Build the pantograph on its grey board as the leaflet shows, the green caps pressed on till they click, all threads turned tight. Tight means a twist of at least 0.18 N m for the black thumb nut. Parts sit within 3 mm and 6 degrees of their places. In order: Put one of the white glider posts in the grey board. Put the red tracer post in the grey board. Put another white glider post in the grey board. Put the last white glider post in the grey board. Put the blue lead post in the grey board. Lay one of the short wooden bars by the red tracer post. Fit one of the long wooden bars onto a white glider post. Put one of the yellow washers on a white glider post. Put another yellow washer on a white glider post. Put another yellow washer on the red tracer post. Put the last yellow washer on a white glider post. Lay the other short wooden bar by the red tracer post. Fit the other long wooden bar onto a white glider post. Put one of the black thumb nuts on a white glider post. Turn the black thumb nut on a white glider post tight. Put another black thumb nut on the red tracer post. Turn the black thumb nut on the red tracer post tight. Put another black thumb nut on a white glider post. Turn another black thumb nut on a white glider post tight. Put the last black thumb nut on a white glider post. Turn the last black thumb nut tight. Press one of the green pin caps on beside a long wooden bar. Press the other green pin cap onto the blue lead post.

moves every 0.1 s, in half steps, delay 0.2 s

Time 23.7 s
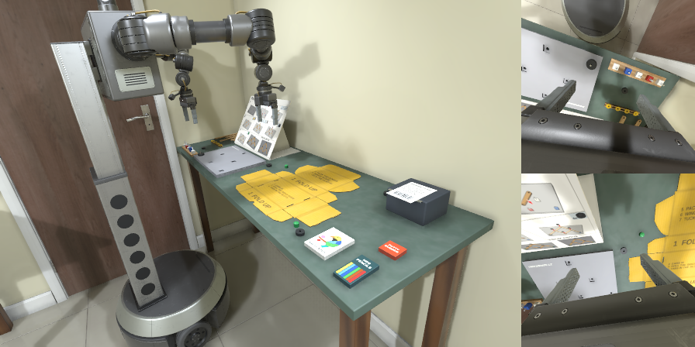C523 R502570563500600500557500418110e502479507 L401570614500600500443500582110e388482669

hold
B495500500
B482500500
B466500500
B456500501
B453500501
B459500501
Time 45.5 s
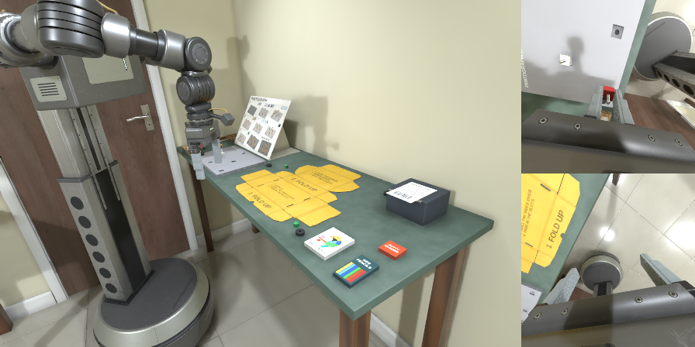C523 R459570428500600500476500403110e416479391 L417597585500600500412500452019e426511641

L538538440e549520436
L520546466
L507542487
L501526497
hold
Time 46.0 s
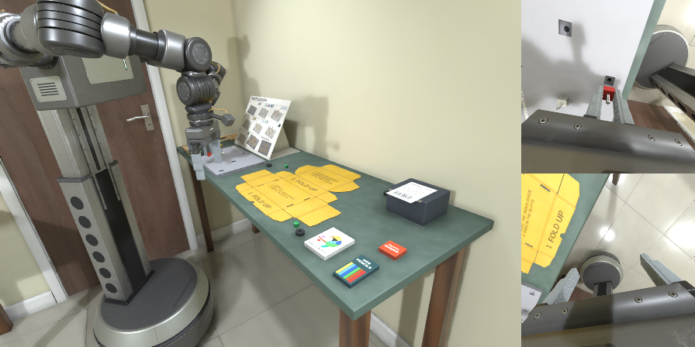C523 R459570428500600500476500403110e416479391 L427606570499600501413500452019e438516626

hold
hold
hold
hold
L499502498
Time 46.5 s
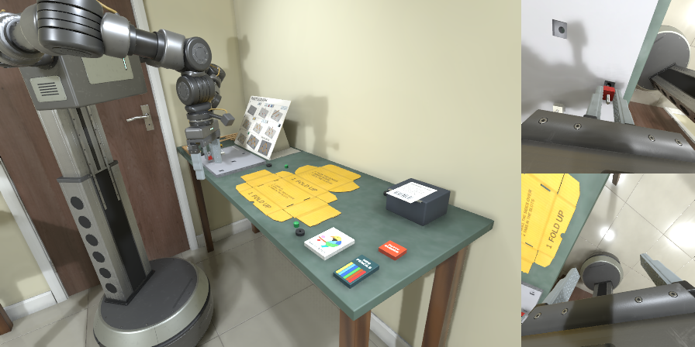C523 R459570428500600500476500403110e416479391 L427608569500600501413500451019e438517626

L500506496
L502510495
L502510495
L501510497
L500510500499500498500
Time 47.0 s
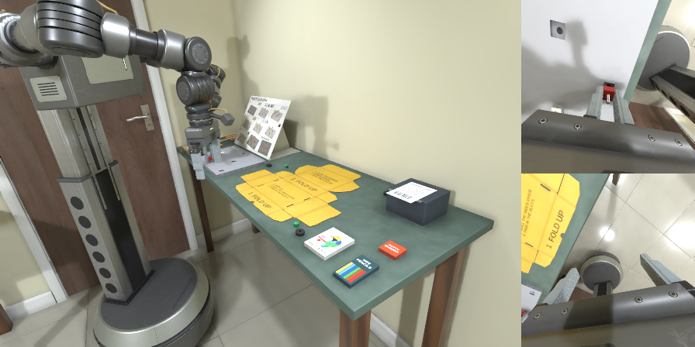C523 R459570428500600500476500403110e416479391 L427609569500600501413500452019e438518625

L498510501
L498510501
L500512500
L500512500
hold
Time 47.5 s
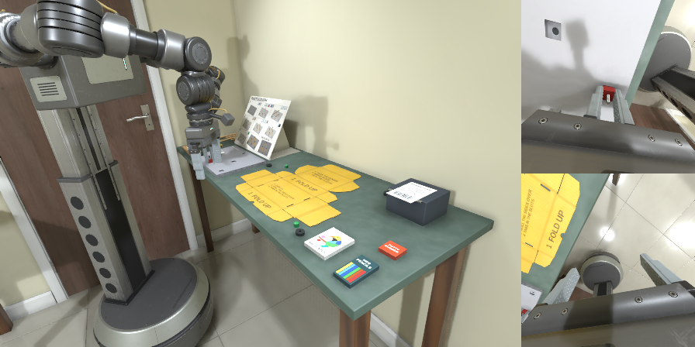C523 R459570428500600500476500403110e416479391 L427612569500600500413500452019e436520625

L500500500
hold
hold
hold
hold
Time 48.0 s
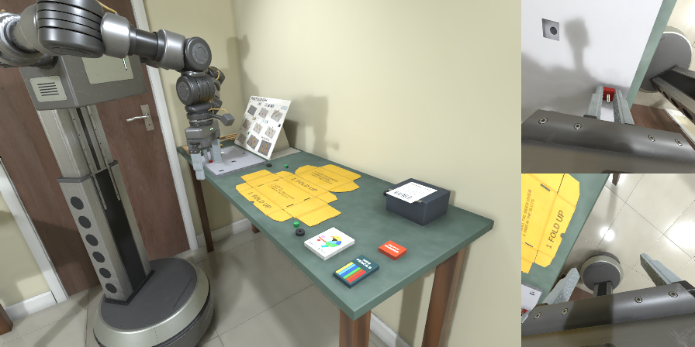C523 R459570428500600500476500403110e416479391 L427613569500600500412500452019e436520625

hold
L500500500500500500515
hold
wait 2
L499496498
L500476500
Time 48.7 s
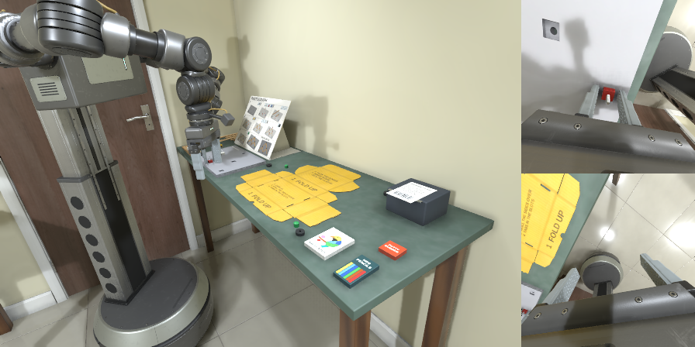C523 R459570428500600500476500403110e416479391 L427613569500600500412500452034e436520625

L497452504
L489432517e515454515
L476426536
L459452563
L444484585
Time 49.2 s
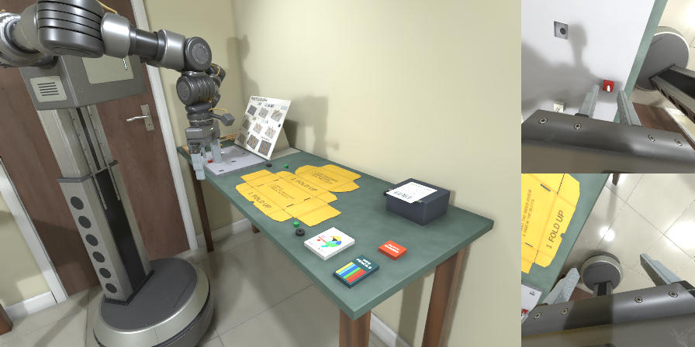C523 R459570428500600500476500403110e416479391 L426602571501600500412500452034e438512628

L438504595
L438508595
L439508593
L439508593
L441506592
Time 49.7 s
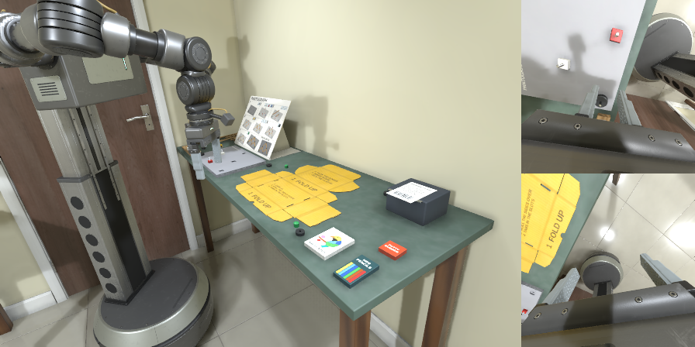C523 R459570429500600500476500403110e416479391 L411599593500600500413500452034e415502652

L440506595498502501500
L442506594
L442506594
L445506587
L451504577
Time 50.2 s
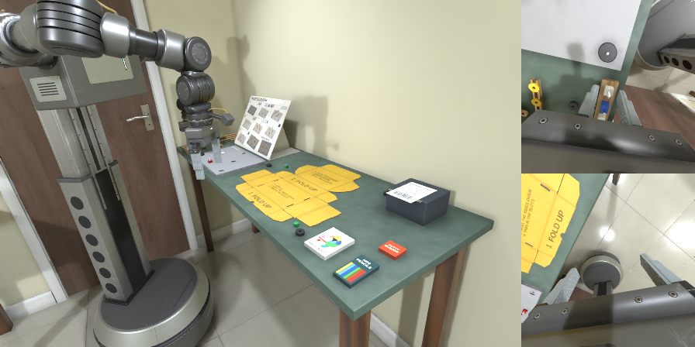C523 R459570428500600500476500403110e416479391 L395601618499600500412499452034e394482664

L461504562
L474504544
L484502525
L490500515
L495500507502500499500
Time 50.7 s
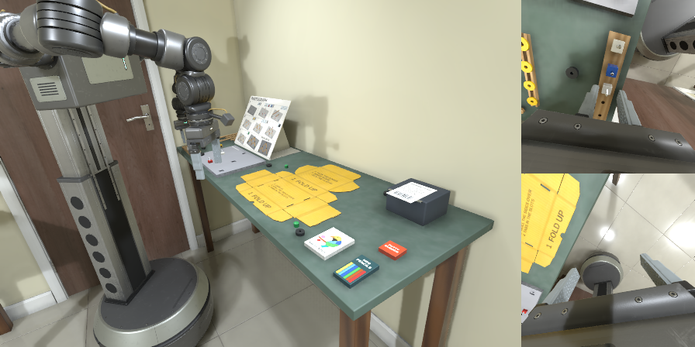C523 R459570428500600500476500403110e416479391 L385602635500600499412500452034e389475665

hold
hold
hold
L502522499
L501544497
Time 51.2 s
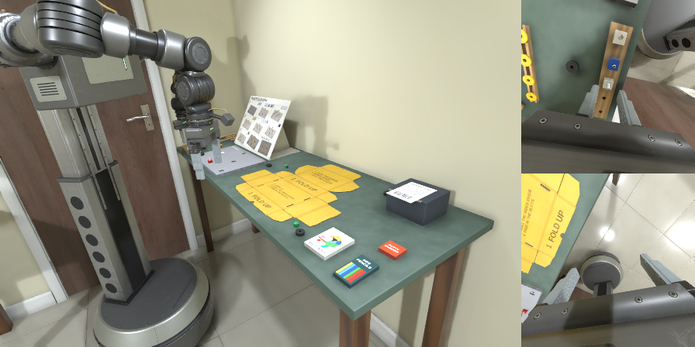C523 R459570428500600500476500403110e416479391 L384602636500600500412500452034e389475665

L501550497
L500542500
L500524500
hold
hold
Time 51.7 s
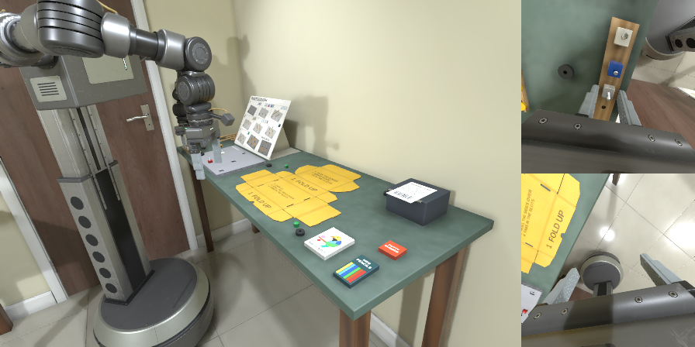C523 R459570428500600500476500403110e416479391 L384612636500600500412500452034e393485664

L499498498500500500466
L500500500
hold
hold
hold
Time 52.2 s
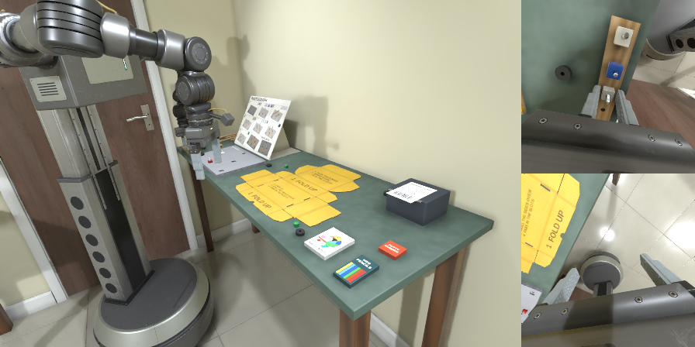C523 R459570428500600500476500403110e416479391 L384612636500600500412500452019e393485664

hold
L500478500
L502452499
L512426493e469428510
L530418484e464428506
L558442468e483460502
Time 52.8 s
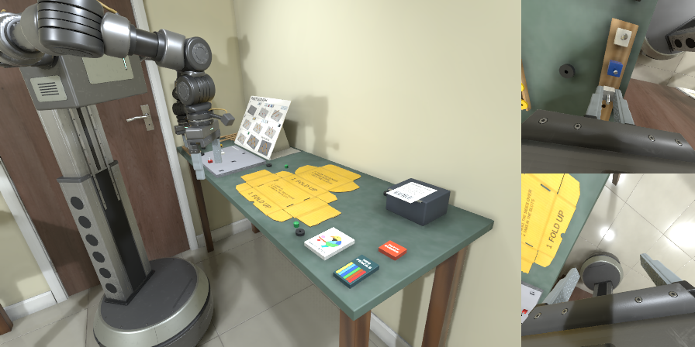C523 R459570429500600500476500403110e416479391 L385606636500600500412500452019e389477665

L581474456e512508498
L596496450e532542496
L601504451
L600506450
L597502449
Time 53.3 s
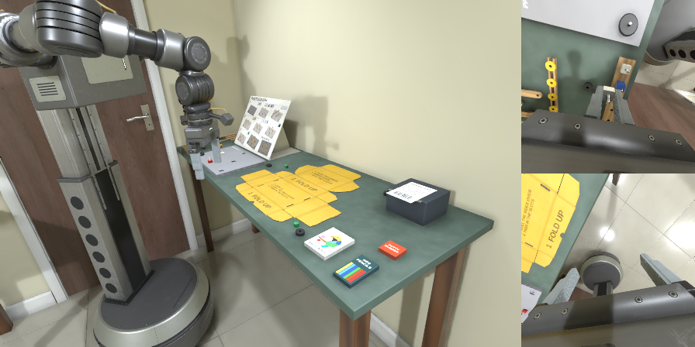C523 R459570428500600500476500403110e416479391 L403596626500600500412500452019e392478664

L595502448
L596502447
L597504449500498500500
L598504451
L596504450e573540451
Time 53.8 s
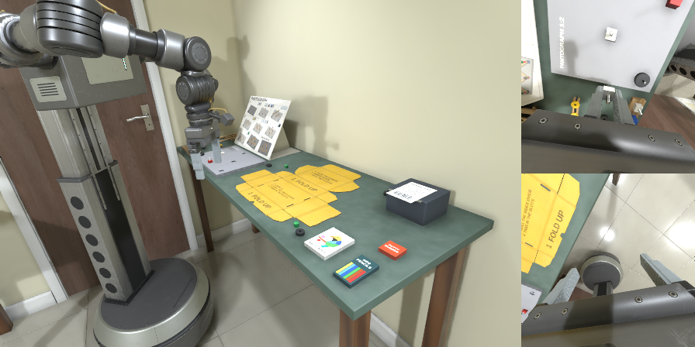C523 R459570428500600500476500403110e416479391 L429597612500600500412500452019e409493657

L596504447e576532447
L597502449
L594506451
L583522457
L567538463
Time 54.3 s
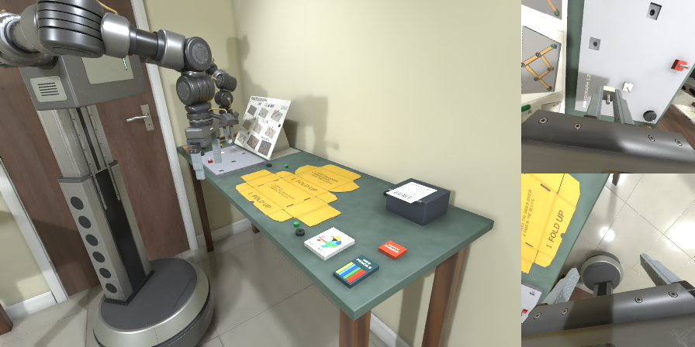C523 R459570428500600500476500403110e416479391 L455598599500600499413500451019e428502643

L540546478
L518544490
L504528498
hold
hold
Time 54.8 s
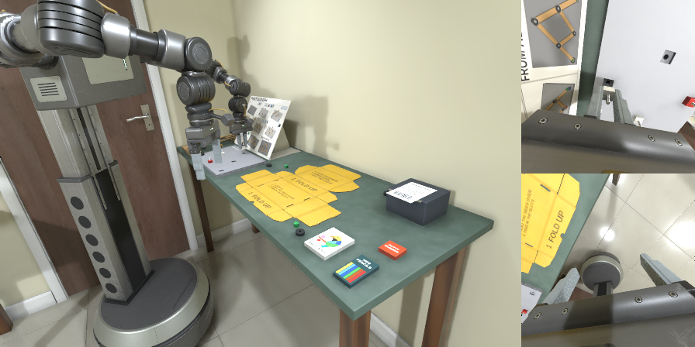C523 R459570428500600500476500403110e416479391 L468608592500600500413500452019e434509634

hold
hold
L500504500
L501506497
L502508495
L503508494
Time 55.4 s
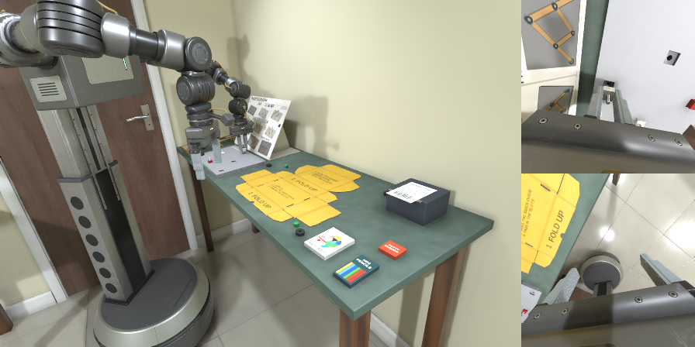C523 R459570428500600500476500403110e416479391 L468608592500600500413500451019e434510634

L503510496
L500510500
L498512501
L500512500
L500512500
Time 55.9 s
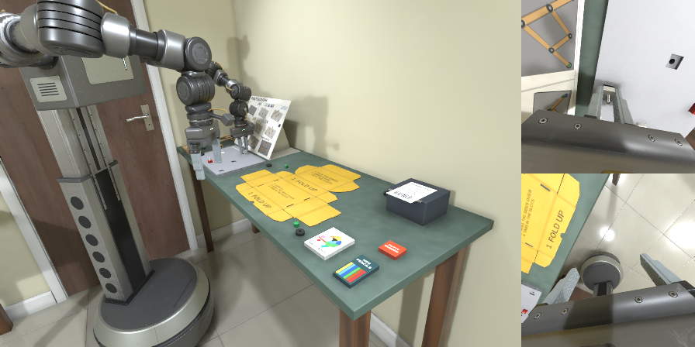C523 R459570428500600500476500403110e416479391 L468611591500600500413500452019e435511632

L500510500
L500506500
L500500500
hold
hold
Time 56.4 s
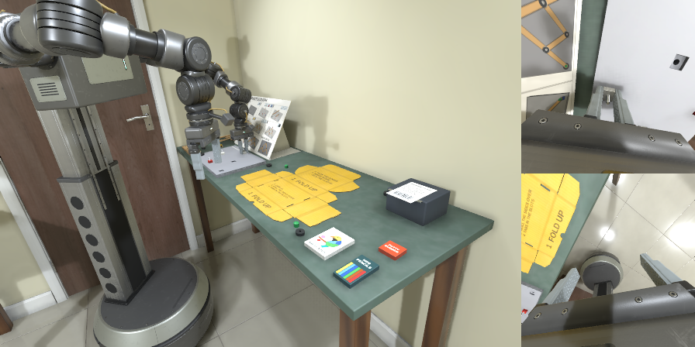C523 R459570428500600500476500403110e416479391 L468613591500600500413500451019e435512632

hold
hold
hold
L500500500500500500515
hold
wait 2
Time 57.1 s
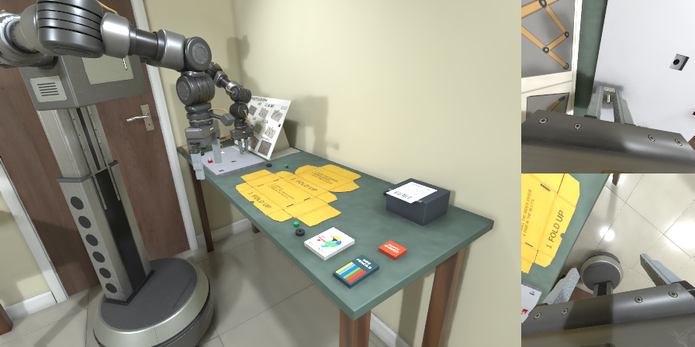C523 R459570428500600500476500403110e416479391 L468613591500600500413500451024e435512632

hold
L499482498
L499460498
L487438505
L468424513
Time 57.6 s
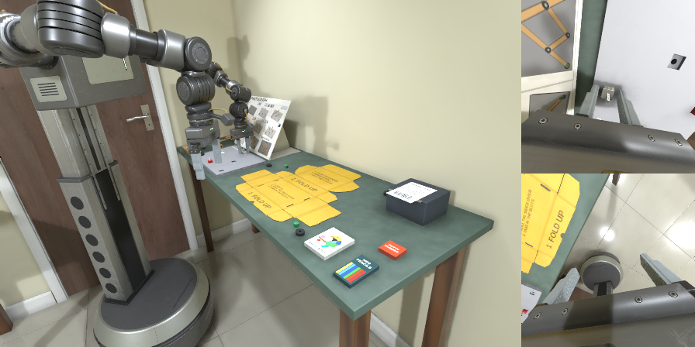C523 R459570428500600500476500403110e416479391 L468609591500600500413500452034e435510633

L443442520
L415476528501500502500
L398500535
L395506537
L397508536
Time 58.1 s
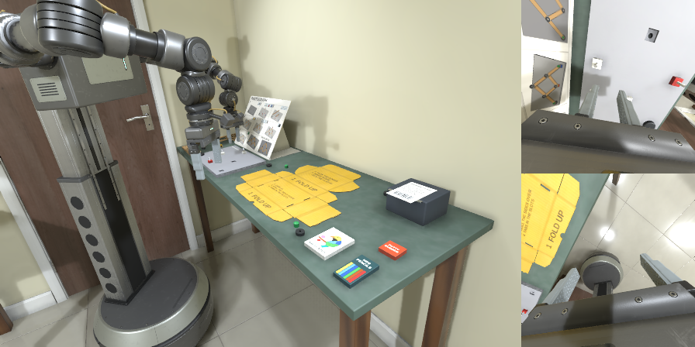C523 R459570428500600500476500403110e416479391 L451598597500600500413500451034e425503645

L398508535
L398506535
L398506535
L398506535
L398508535500502500500
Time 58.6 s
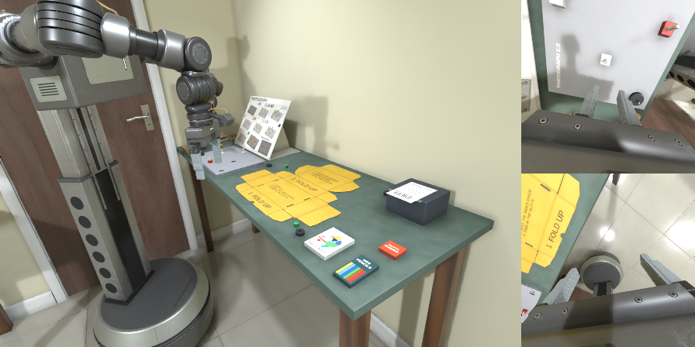C523 R459570428500600500476500403110e416479391 L424600607500600500413500451034e409497656

L400508534
L407506530
L428504526
L447502520
L467502511
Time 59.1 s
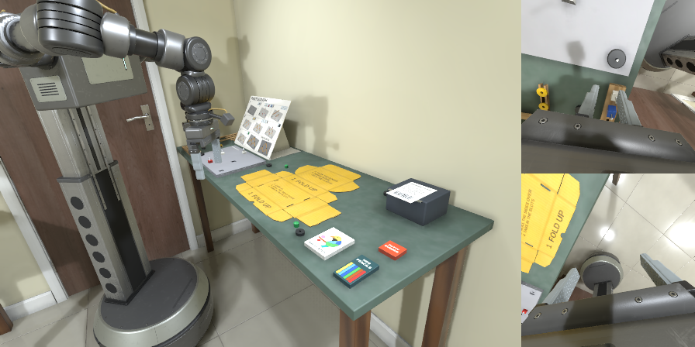C523 R459570428500600500476500403110e416479391 L400602615500600501412500452034e397488662

L481502506
L490502503
hold
hold
L499522498
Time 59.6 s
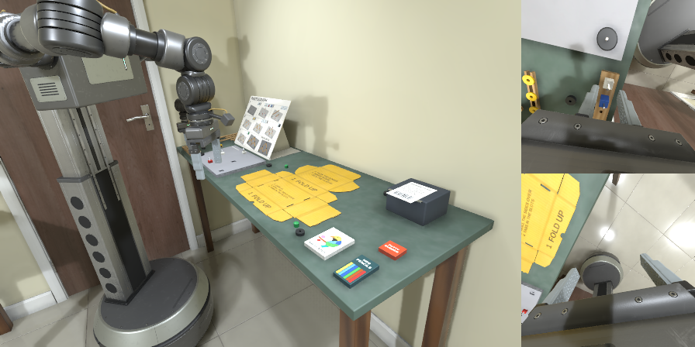C523 R459570428500600500476500403110e416479391 L395602617500600500412500452034e396486663

L499544498
L500548500498500501500
L500540500
L500522500
L497508499
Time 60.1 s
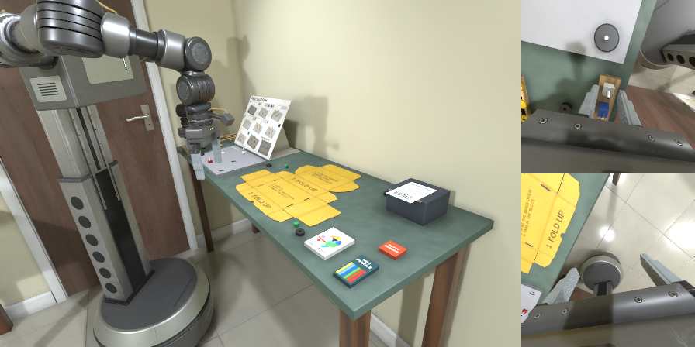C523 R459570428500600500476500403110e416479391 L395611617500600500412499452034e397493661

hold
L500500500500500500466
hold
hold
hold
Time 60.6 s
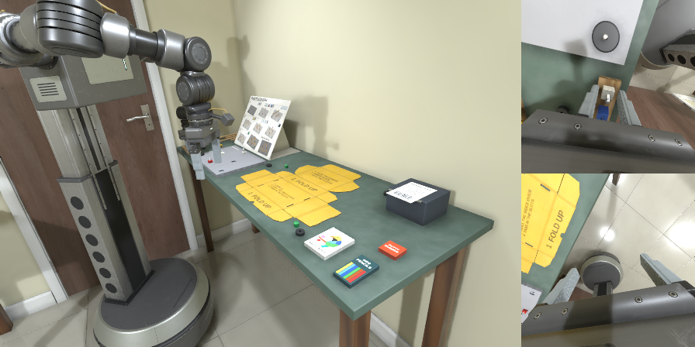C523 R459570428500600500476500403110e416479391 L395613617500600500412499452021e398494661

hold
hold
L500476500
L501450497
L509428491
L522420479
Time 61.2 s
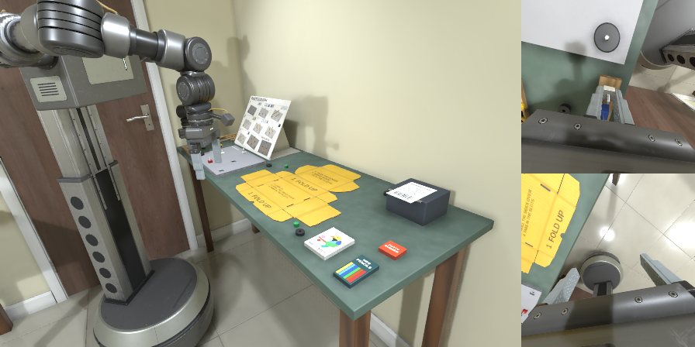C523 R459570428500600500476500403110e416479391 L395608617500600500412499452019e397490662

L548442458
L570474441
L583496431e572572465
L585502430e584570454
L587504429502500499500
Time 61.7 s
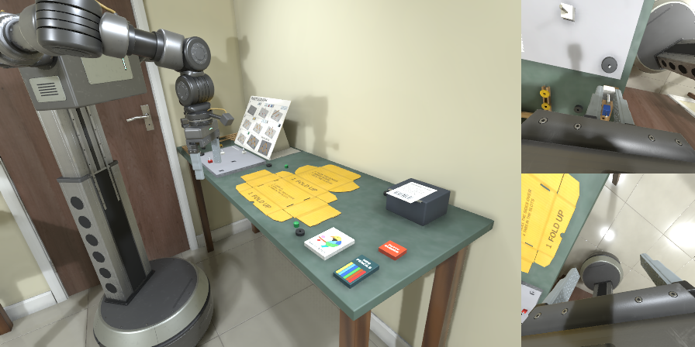C523 R458570428500600500476500403110e416479391 L408596605500600499412499452019e404493659

L582504430
L581504431
L581504431
L581504431e581516428
L582504430e587494425
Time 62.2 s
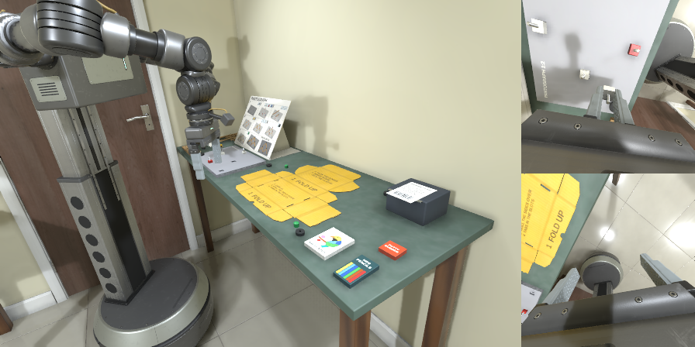C523 R459570428500600500476500403110e416479391 L430597587500600500412500452019e425507643

L582504430e578492425
L581506431500498500500e568492424
L569522439e552502433
L556538453
L533548473
